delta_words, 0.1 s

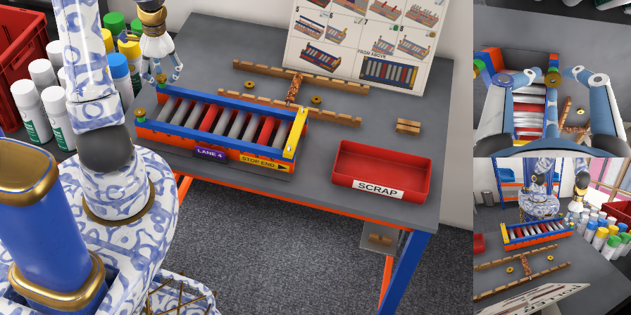R -213 974 1153, 0 100 -1, 67 1 75, 40, tips 0 -28 147, 24 14 146, -24 14 146. Base. Camera 1077, -1 75 66, 100 1 0

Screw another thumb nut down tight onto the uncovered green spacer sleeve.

R right 1 ccw 30 close 1t500501500i500500500m500500500 B500500500
